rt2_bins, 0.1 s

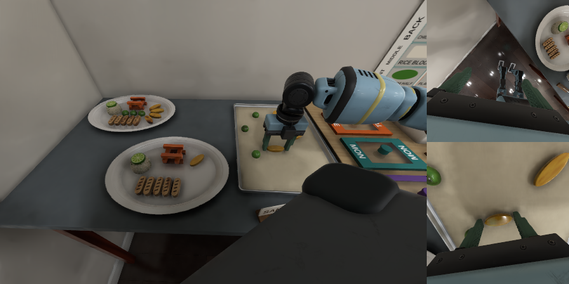R 394 -424 20, 0 -1 -100, -54 -84 1, 65. L 374 256 310, -1 0 -100, 0 -100 0, 110. Base. Head -32 45. Camera 186 -43 425, 60 -37 -71, -53 -85 0

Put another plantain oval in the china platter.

0 128 128 128 128 128 128 110 128 128 128 128 128 128 0 128 128 128 128 128
